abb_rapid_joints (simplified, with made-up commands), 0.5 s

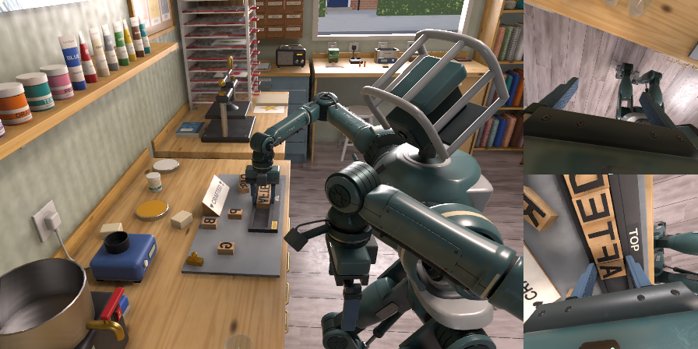R joints 117 65 -121 114 -82 79 -40, 409 -309 42, 0 0 -100, -100 9 0, 53. L joints 4 114 30 125 -50 101 -135, 276 312 242, 0 0 -100, 0 -100 0, 110. Torso joints 330. Base. Camera 398 768 721, 1 -88 -48, -100 0 -2
T_ROB_R: MoveAbsJ [116.9,65.3,-121.4,113.7,-82.5,79.4,-40.0], v10, fine, tool0;
T_ROB_R: g_MoveTo 52.8;
T_ROB_L: MoveAbsJ [4.0,114.1,30.1,125.2,-50.0,100.8,-135.1], v10, fine, tool0;
T_ROB_L: g_MoveTo 110.0;
Set_torso [329.8];
Set_base [0.0,0.0,0.0];

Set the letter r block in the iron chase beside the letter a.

T_ROB_R: MoveAbsJ [119.6,65.7,-119.3,111.5,-79.7,83.5,-37.5], v80, fine, tool0;
Set_base [-0.1,-0.2,0.0];
